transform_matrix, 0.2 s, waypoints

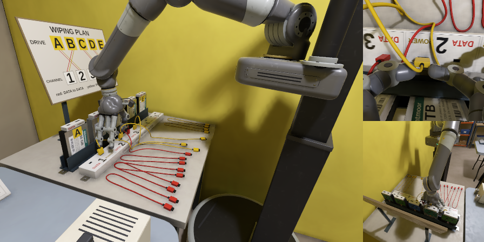R 572 323 73, -12 -10 -99, -33 94 -5, 16, tips 0 -22 159, 30 100 175, 0 17 160, -30 95 177. Base. Camera -53 755 454, 52 -76 -39, -80 -59 8
matrix: -0.935 -0.334 -0.117 0.572 -0.324 0.941 -0.099 0.323 0.143 -0.054 -0.988 0.073; gripper: 0.016; thumb: 0.000 -0.022 0.159; index: 0.030 0.100 0.175; middle: 0.000 0.017 0.160; ring: -0.030 0.095 0.177
base: 0.000 0.000 0.000

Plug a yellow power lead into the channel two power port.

matrix: -0.936 -0.332 -0.116 0.573 -0.322 0.942 -0.097 0.322 0.142 -0.053 -0.988 0.071; gripper: 0.001; thumb: 0.000 -0.009 0.151; middle: 0.000 -0.003 0.149; ring: -0.030 0.094 0.177
